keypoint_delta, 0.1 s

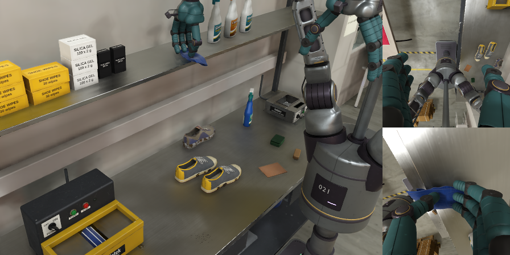R 13 638 1733, -1 100 2, -49 -2 87, 37, tips 0 -34 232, 37 31 235, 0 31 234, -37 31 235. L 477 415 1113, 0 100 0, -73 0 68, 202, tips 0 120 232, 37 -117 234, 0 -117 234, -37 -117 234. Camera 1373, 2 53 85, 100 -5 0

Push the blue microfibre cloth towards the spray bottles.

R504503502510500500490500497t500498501i500500500m500500501r500501500 L500500500
